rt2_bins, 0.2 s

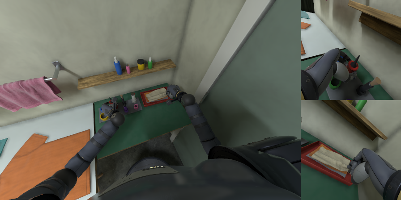R 559 -250 76, 40 10 -91, 91 6 41, 0, tips 21 44 80, 18 48 124, 6 44 74, -10 40 66, -23 39 59. L 576 152 68, 79 -22 -57, -27 -96 0, 21, tips 15 -22 124, 15 -72 125, 7 -44 63, -10 -42 56, -22 -41 51. Base. Camera 122 -17 651, 58 -14 -81, -23 -97 0

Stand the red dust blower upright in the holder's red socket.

0 128 128 128 128 128 128 255 128 128 128 128 128 128 128 128 128 128 128 128 128 128 128 128 128 125 128 128 128 240 128 128 128 128 128 128 128 128 128 128 128 128 128 128 128 128 128 128
